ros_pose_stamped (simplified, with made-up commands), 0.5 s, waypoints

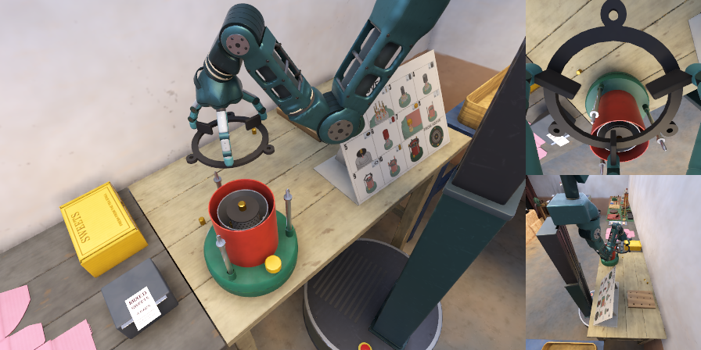R 359 254 279, 0 0 -100, -96 -26 0, 148, tips 0 -93 146, 81 47 146, -79 46 147. Base. Camera -82 594 707, 50 -48 -72, -76 -65 -9
pose: {position: {x: 0.3587, y: 0.2539, z: 0.2789}, orientation: {x: 0.795, y: -0.606, z: 0.000, w: 0.001}}
gripper: {position: 0.1478}
thumb: {thumb_x: 0.0000, thumb_y: -0.0934, thumb_z: 0.1463}
index: {index_x: 0.0813, index_y: 0.0469, index_z: 0.1456}
middle: {middle_x: -0.0794, middle_y: 0.0458, middle_z: 0.1469}
base: {forward: 0.0000, left: 0.0000, turn_left: 0.000}

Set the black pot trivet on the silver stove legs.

pose: {position: {x: 0.2715, y: 0.3344, z: 0.2807}, orientation: {x: 0.916, y: -0.402, z: -0.001, w: 0.000}}
thumb: {thumb_x: 0.0010, thumb_y: -0.0663, thumb_z: 0.1543}
index: {index_x: 0.0423, index_y: 0.0219, index_z: 0.1556}
middle: {middle_x: -0.0424, middle_y: 0.0258, middle_z: 0.1559}
base: {forward: -0.0001, left: 0.0000, turn_left: 0.000}
